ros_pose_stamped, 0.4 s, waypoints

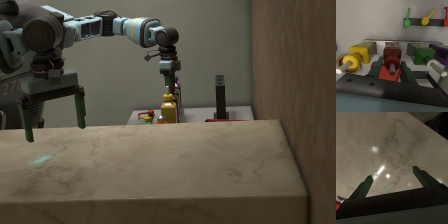R 551 -420 359, 0 1 -100, -50 -86 0, 110. L 373 544 190, 0 0 -100, -15 99 0, 48. Base. Camera 1243 -1279 705, -42 86 -29, 91 42 -7
right_pose: {position: {x: 0.5513, y: -0.4202, z: 0.3587}, orientation: {x: -0.965, y: 0.261, z: 0.002, w: 0.003}}
right_gripper: {position: 0.1100}
left_pose: {position: {x: 0.3731, y: 0.5440, z: 0.1898}, orientation: {x: 0.075, y: -0.997, z: -0.001, w: 0.000}}
left_gripper: {position: 0.0476}
base: {forward: 0.0000, left: 0.0000, turn_left: 0.000}

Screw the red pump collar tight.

right_pose: {position: {x: 0.5514, y: -0.4202, z: 0.3585}, orientation: {x: -0.965, y: 0.261, z: 0.002, w: 0.003}}
left_pose: {position: {x: 0.3731, y: 0.5441, z: 0.1897}, orientation: {x: 0.504, y: -0.863, z: 0.000, w: 0.000}}
base: {forward: 0.0002, left: 0.0001, turn_left: 0.000}
